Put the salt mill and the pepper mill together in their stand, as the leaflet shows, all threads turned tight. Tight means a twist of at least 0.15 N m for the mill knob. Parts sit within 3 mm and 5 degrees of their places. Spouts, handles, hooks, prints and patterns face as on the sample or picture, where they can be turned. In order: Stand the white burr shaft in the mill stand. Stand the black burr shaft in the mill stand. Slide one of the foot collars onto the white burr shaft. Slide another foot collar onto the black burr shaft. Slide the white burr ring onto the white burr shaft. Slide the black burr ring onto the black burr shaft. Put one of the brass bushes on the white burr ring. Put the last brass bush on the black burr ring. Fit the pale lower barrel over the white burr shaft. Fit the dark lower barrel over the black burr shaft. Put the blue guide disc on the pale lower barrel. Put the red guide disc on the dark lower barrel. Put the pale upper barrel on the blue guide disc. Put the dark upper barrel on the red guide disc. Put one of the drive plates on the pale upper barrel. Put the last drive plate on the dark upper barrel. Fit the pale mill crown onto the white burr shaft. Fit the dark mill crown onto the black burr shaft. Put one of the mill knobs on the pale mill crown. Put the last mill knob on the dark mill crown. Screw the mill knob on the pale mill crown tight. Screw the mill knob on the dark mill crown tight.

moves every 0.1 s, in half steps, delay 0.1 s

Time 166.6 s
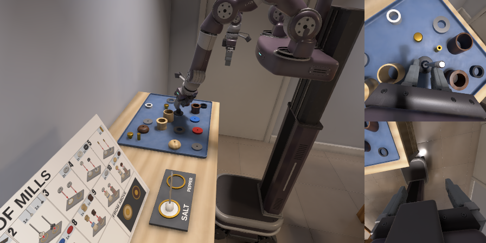C531 R573593572499600500515500599094e580467570 L508634508474586543585500552030e543518478

hold
hold
L502498499500500500470
L503500500
hold
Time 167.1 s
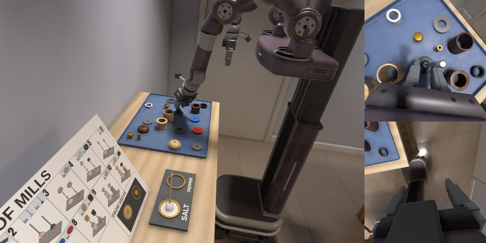C531 R573593572499600500515500599094e580467570 L508634508473586543585500552012e543518478

hold
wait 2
L503486490
L508474477
L520464449500498500500
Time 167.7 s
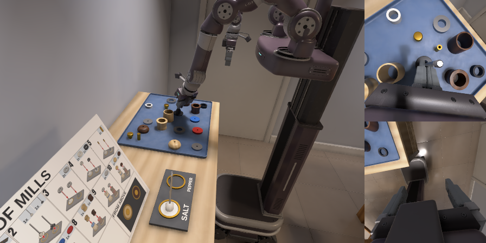C531 R573593572499600500515500599094e580467570 L508633507473586543585500552005e544516476

L531460423500494500500
L534466407500486500500
L533476395500478500500
L529484393500472500500
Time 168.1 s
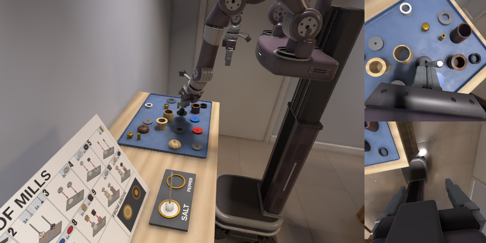C531 R573593572499600500515500599094e580467570 L514626490470586541581500559005e548508463

L525488391500468500500
L520492390500468500500
L517494390499468498500
L511496389499468498500
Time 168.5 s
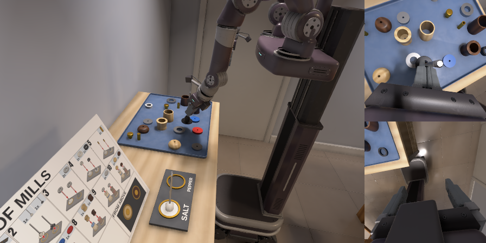C531 R573593571499600500515500599094e580467570 L519623466461586534566500575005e553505447

L509498385499468498500
L503500384500466500500
L498500384498466501500
L495500386497468500500
